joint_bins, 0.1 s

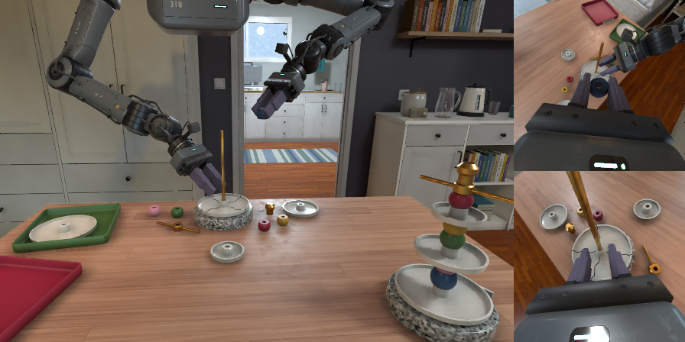R joints 10 29 -60 95 -5 -25 -151, 416 3 908, 52 57 -64, 74 -67 0, 34. L joints 47 72 -86 129 -17 -12 -123, 374 133 1093, 36 -68 -64, -88 -47 0, 33. Torso joints 786. Base. Camera 1161 -49 1186, -93 20 -30, 21 98 1

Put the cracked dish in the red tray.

129 125 127 124 128 129 127 92 128 128 128 128 128 128 128 33 128 128 128 128
